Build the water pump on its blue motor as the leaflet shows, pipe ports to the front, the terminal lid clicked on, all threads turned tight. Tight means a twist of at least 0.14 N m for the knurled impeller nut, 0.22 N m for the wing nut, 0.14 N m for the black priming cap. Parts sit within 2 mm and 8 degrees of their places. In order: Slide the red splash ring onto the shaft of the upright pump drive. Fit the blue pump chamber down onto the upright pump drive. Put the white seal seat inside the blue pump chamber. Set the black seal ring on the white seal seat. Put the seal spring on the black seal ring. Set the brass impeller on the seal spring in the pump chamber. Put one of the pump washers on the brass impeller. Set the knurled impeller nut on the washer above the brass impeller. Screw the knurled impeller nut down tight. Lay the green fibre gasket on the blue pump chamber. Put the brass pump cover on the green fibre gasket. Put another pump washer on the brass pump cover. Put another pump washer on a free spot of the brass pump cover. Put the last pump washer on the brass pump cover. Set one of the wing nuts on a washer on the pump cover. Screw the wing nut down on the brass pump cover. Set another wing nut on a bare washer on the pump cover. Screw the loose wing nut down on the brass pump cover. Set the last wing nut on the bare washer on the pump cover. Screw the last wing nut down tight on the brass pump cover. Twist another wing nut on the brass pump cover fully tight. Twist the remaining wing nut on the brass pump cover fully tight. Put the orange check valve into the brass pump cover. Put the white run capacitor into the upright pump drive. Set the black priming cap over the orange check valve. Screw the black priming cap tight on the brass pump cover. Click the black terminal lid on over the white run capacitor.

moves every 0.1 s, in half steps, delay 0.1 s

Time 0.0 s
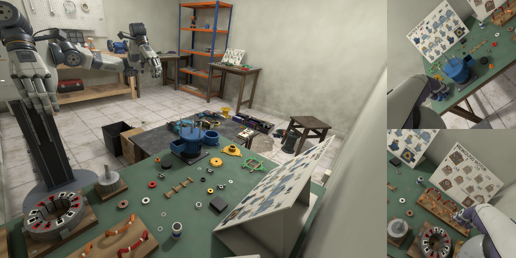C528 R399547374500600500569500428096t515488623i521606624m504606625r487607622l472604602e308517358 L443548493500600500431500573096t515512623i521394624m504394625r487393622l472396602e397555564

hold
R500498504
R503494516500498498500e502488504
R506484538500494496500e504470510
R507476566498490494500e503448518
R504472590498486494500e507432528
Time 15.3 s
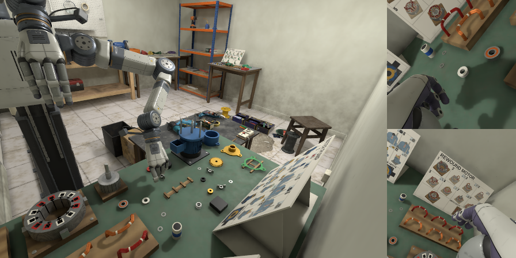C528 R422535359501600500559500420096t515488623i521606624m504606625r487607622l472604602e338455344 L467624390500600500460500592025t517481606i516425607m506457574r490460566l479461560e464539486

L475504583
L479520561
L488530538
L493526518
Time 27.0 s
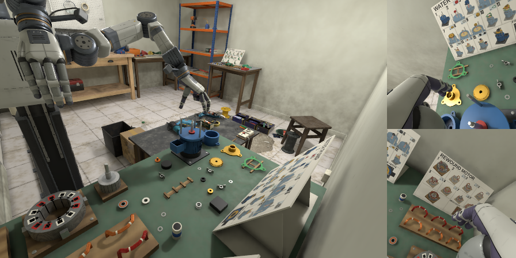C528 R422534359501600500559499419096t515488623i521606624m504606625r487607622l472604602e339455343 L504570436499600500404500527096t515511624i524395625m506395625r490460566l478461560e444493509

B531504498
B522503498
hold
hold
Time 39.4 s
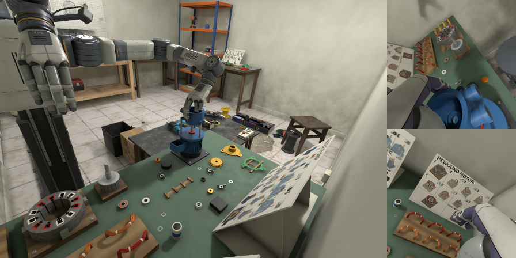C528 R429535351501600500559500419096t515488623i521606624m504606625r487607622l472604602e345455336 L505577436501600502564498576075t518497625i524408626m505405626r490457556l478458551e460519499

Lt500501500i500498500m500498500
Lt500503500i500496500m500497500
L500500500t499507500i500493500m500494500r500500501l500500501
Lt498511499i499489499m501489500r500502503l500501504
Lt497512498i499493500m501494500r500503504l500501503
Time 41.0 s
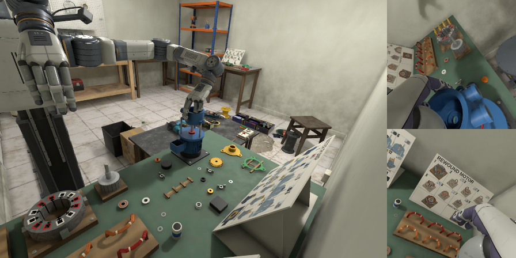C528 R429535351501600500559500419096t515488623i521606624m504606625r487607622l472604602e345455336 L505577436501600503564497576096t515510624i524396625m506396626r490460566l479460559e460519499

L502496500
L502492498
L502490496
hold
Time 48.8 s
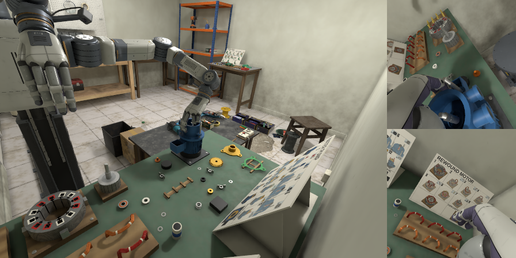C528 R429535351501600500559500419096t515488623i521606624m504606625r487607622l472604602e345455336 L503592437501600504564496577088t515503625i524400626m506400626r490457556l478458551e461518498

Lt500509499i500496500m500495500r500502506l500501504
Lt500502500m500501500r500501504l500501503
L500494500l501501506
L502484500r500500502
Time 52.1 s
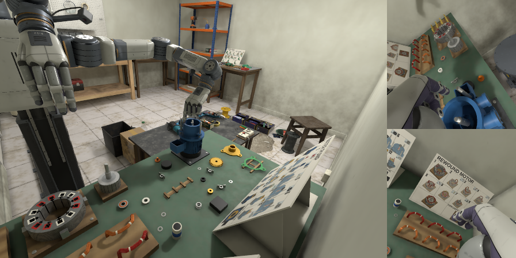C528 R429535351501600500559500419096t515488623i521606624m504606625r487607622l472604602e345455336 L504581437501600504564496577059t515505624i515403626m506457574r490460566l479461559e460518500

Lt500488494i500506499
Lt501488486i500502498
Lt501490484i500506489
Lt501489488i500511483
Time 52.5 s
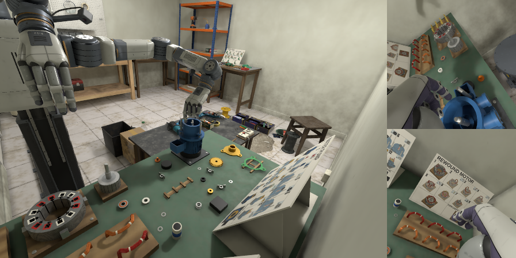C528 R429535351501600500559500419096t515488623i521606624m504606625r487607622l472604602e345455336 L504581437501600504564496577037t516487612i515412624m506457574r490460566l479461559e460518500

Lt500495494i501510483
Lt500496498i501509491
Lt500493499i500503502m500500499
Lt500497500i500503500m500499500
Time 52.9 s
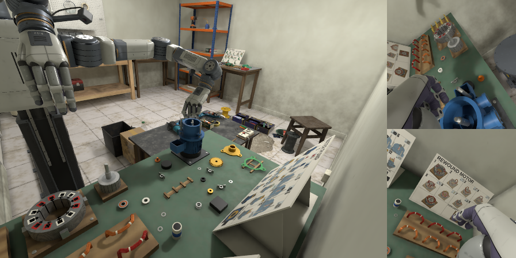C528 R429535351501600500559500419096t515488623i521606624m504606625r487607622l472604602e345455336 L504581437501600504564496577024t517480606i516425609m506457574r490460566l479461559e460518500

Lt500494499i501508497m500500499r500500499
Lt501487496i503517491m500500497r500500497l500500498
Lt500502500i500500499m500500501r500500501l500500501
Lr500500501l500500501
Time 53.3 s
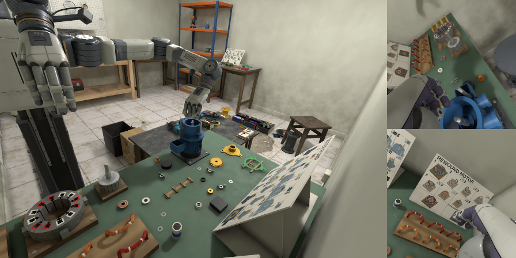C528 R429535351501600500559500419096t515488623i521606624m504606625r487607622l472604602e345455336 L504581437501600504564496577008t517470604i518436604m506457572r490460564l479461558e460518500

L493492488500494500500m500500502r500500502
L485486469500490500500t500504501
L474488447498484500500e500506502
L467500429498480500500
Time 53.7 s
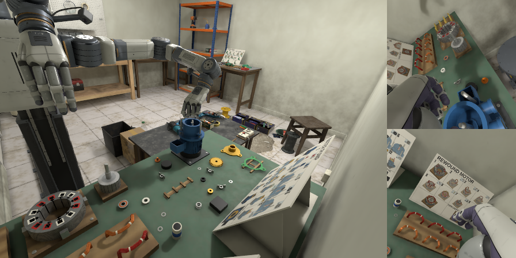C528 R429535351501600500559500419096t515488623i521606624m504606625r487607622l472604602e345455336 L501579432501600504559496581022t517479606i517428607m506457574r490460566l479461560e459518500

L458512412498474500500
L452520402498472500500
L450526400498470500500
L450532398498470500500
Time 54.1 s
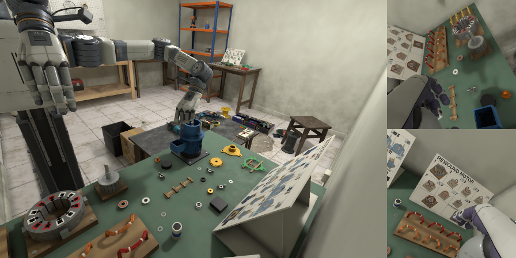C528 R429535351501600500559500419096t515488623i521606624m504606625r487607622l472604602e345455336 L492583414500600504543497590022t517479606i517428607m506457574r490460566l479461560e461519498

L452536400498470500500
L452542400498470500500
L454546402496468500500
L454550404496470500500
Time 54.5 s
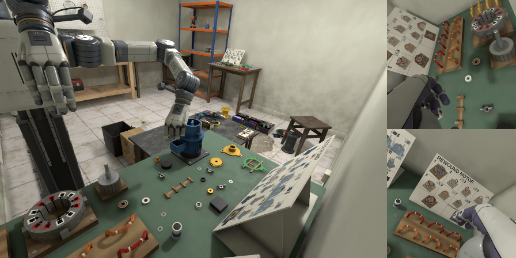C528 R429535351501600500559500419096t515488623i521606624m504606625r487607622l472604602e345455336 L483590394499600503524497597022t517479606i517428607m506457574r490460566l479461560e467521490

L454556406498470498500
L456562408498470498500
L460570414498468498500e537528423
L461574420496470498500e531534419
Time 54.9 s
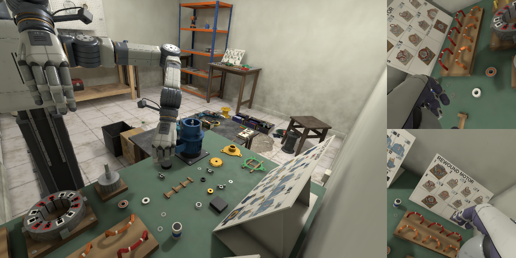C528 R429535351501600500559500419096t515488623i521606624m504606625r487607622l472604602e345455336 L474602376499600502504498600022t517479606i517428607m506457574r490460566l479461560e475527477

L465580428496470498500
L471588439498472498500
L482586457498474498500
L489580472498478498500
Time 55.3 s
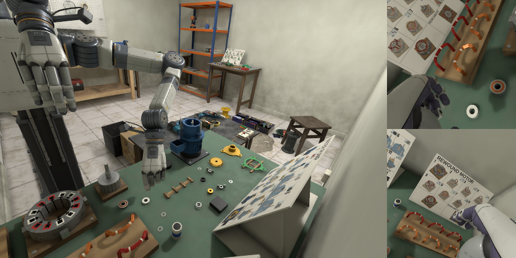C528 R429535351501600500559500419096t515488623i521606624m504606625r487607622l472604602e345455336 L468618364499600500485500599022t517479606i517427607m506457574r490460566l479461560e478536462

L497566488500484498500
L498550494500488498500
L500530500
hold
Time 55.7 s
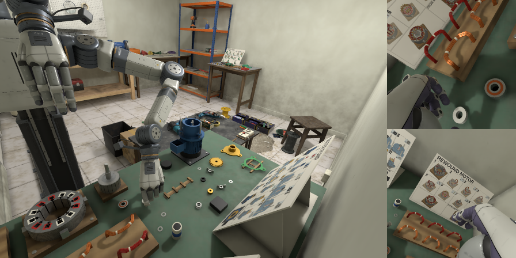C528 R429535351501600500559500419096t515488623i521606624m504606625r487607622l472604602e345455336 L467628362500600500476500597022t517479606i517428607m506457574r490460566l479461560e478543458

hold
L500500500
hold
L498506498
L492516494
L488522494
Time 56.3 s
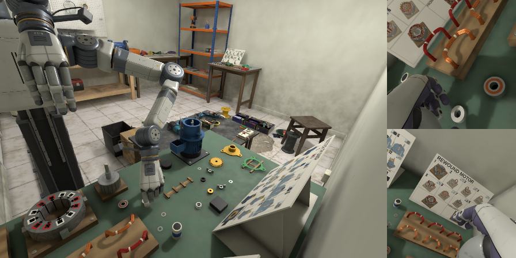C528 R429535351501600500559500419096t515488623i521606624m504606625r487607622l472604602e345455336 L467629362500600500477500597022t517479606i517427607m506457574r490460566l479461560e477544458

L492520496
L498514500
hold
Li500500501
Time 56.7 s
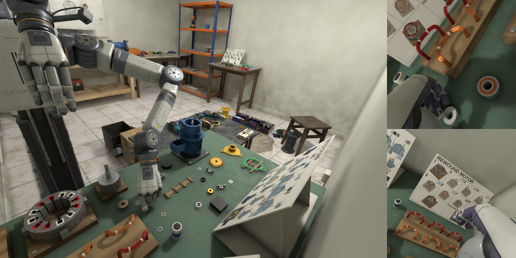C528 R429535351501600500559500419096t515488623i521606624m504606625r487607622l472604602e345455336 L466633361500600500477500597022t517479606i517428607m506457574r490460566l479461560e477546457

L500502500
hold
Lt500495500i500504501
hold
Li500505500
Li501505500
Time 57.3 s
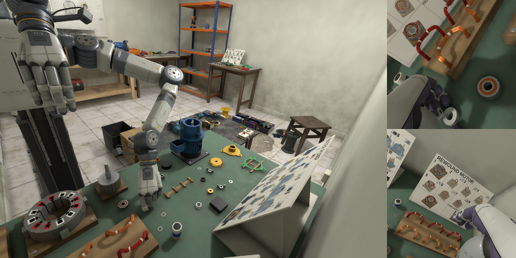C528 R429535351501600500559500419096t515488623i521606624m504606625r487607622l472604602e345455336 L466632361500600500477500597016t517475606i517430608m506457574r490460566l479461560e477546457

Lt501499500i501505500
Lt501498500i501505500
Lt500497500i500505500
Lt500497500
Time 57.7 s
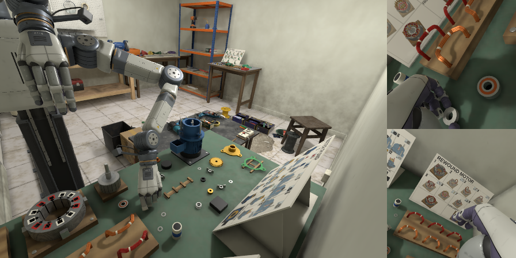C528 R429535351501600500559500419096t515488623i521606624m504606625r487607622l472604602e345455336 L466633361500600500477500597012t518473606i518435607m506457574r490460566l479461560e477546457

Lt500500499i500501500
Lt500498499i500503499m500500497r500500497l500500498
Ll501500497
Lt500496499i500504499m500500497r500500497
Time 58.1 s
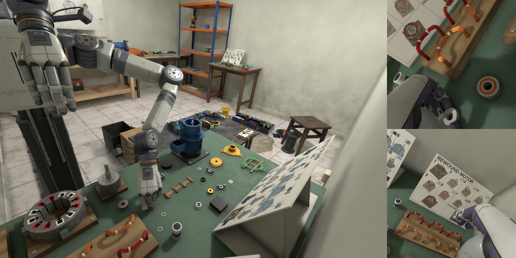C528 R429535351501600500559500419096t515488623i521606624m504606625r487607622l472604602e345455336 L466633361500600500477500597011t517472606i518436607m506457572r490460565l479461559e477546457

Li501505499m500500497r500500497l501499497
Lm500500497r500500497
Lm500500497r500500497l500500498
Lm500500497r500500497l500500498
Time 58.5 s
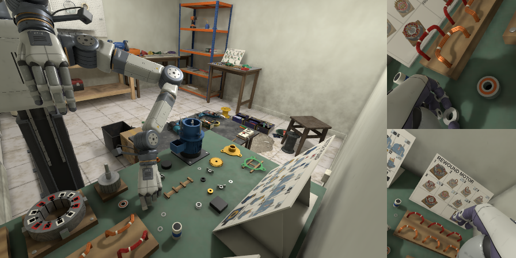C528 R429535351501600500559500419096t515488623i521606624m504606625r487607622l472604602e345455336 L466632361500600500477500597010t518471606i518436608m506457569r490460561l479460555e477546457

L500492500
L500472500m500499498r500499498l500499498
L506446504500498500500
L514424511
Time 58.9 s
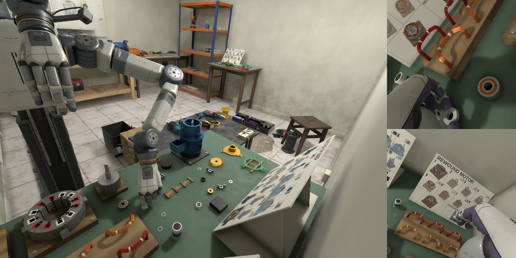C528 R429535351501600500559500419096t515488623i521606624m504606625r487607622l472604602e345455336 L466629361500600500476500597010t518471606i518436608m506456566r490460558l479460553e477544458

L525410525500496500500m500500499r500498499l500499499
L536404540500494500500
L548408554500492500500
L553416566500494502500
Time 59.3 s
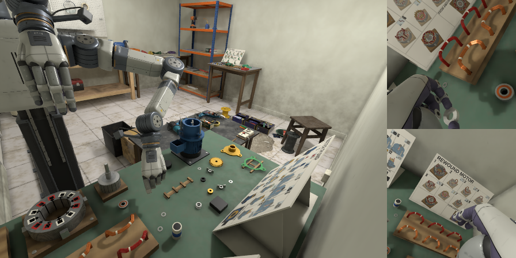C528 R429535351501600500559500419096t515488623i521606624m504606625r487607622l472604602e345455336 L472612367500600500473500596010t518471606i518436608m506456565r490458557l478459552e477533469

L557424574500494502500
L559430583500494500500
L558438589500494500500
L556446592500494500500
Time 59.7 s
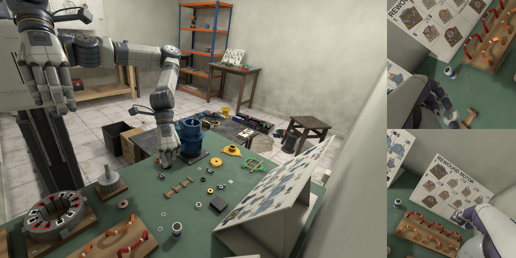C528 R429535351501600500559500419096t515488623i521606624m504606625r487607622l472604602e345455336 L483597382500600499469501595010t518471606i518436608m506456565r490458557l478459552e470523486

L556452596502494500500
L554456600502494500500
L550460604500494502500e439470568
L548464606500492502500e437478563
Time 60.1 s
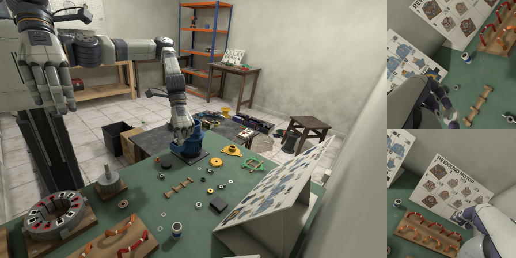C528 R429535351501600500559500419096t515488623i521606624m504606625r487607622l472604602e345455336 L493588401500600500465500594010t518471606i518436608m506456565r490458557l478459552e459515500

L544470608500494500500
L537476610502494500500
L532484607502494500500
L524492595500494500500
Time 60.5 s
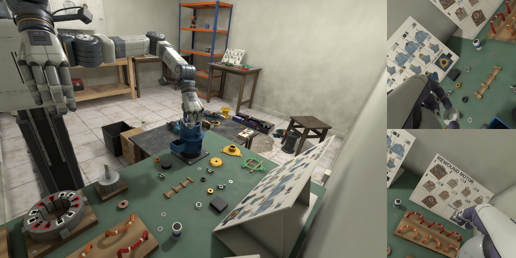C528 R429535351501600500559500419096t515488623i521606624m504606625r487607622l472604602e345455336 L501582422500600500461500592010t518471606i518436608m506456565r490458557l478459552e447512510

L517504575500496500500
L510516548
L505522526
hold
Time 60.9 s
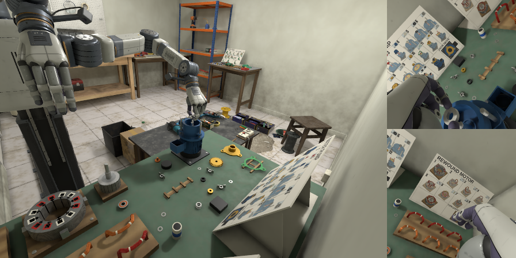C528 R429535351501600500559500419096t515488623i521606624m504606625r487607622l472604602e345455336 L504583435500600499459500591010t518471606i518436608m506456565r490458557l478459552e442511514

hold
hold
L500500500
hold
hold
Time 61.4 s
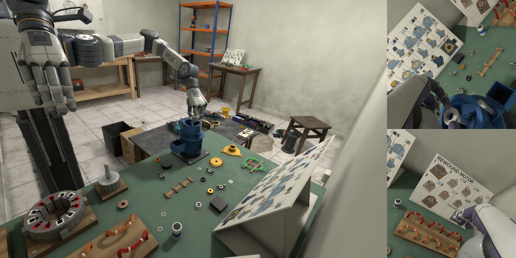C528 R429535351501600500559500419096t515488623i521606624m504606625r487607622l472604602e345455336 L505584436500600500459500591010t518471606i518436608m506456565r490458557l478459552e442511514

L500500498
L500502498
L500504498
L500508500
L500510500
